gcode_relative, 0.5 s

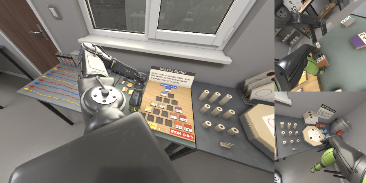R 447 -145 478, 0 0 -100, 100 0 0, 96, tips 15 -12 123, 21 106 124, 4 106 125, -13 107 122, -28 104 102. L 200 399 17, -1 -2 -100, 72 69 -2, 40, tips 15 -18 124, 24 -73 126, 7 -73 126, -10 -41 66, -22 -39 60. Base. Head 63 49. Camera 57 71 596, 30 58 -75, 89 -46 0

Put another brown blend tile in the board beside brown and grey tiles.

T2 G91 G1 X0.6 Y-1.1 Z11.7 A0.0 B0.0 C0.0 S22.7
T2 M100 (thumb) 1.2 -16.1 -3.5
T2 M100 (index) -1.2 8.9 -2.1
T2 M100 (middle) -0.5 7.3 -3.3
T2 M100 (ring) 0.1 -0.3 -4.2
T2 M100 (little) 1.2 -1.0 -3.7
